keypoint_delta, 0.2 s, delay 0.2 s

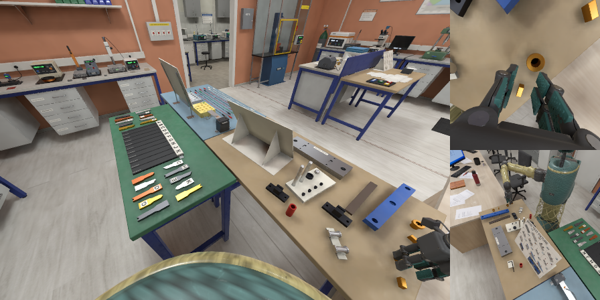R 557 554 115, 0 100 0, 87 0 -50, 36. Base. Camera 613, 0 65 76, 100 0 0

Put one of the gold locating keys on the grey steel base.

R493504488506499495491499504 B500500500
